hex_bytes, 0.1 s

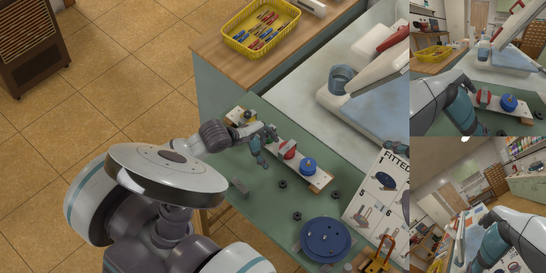R 428 1161 800, -27 47 84, 96 2 29, 119, tips 21 -14 152, 30 130 154, 6 130 155. L 113 1651 1107, 54 81 -23, -37 -2 -93, 63, tips 22 -1 153, 21 -114 155, 9 -54 93. Camera 2547, -5 81 58, 100 6 0

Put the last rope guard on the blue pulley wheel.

8008008008008008000008008008008008008008008008007BF8757E28727F074278A800800800800800800800800800
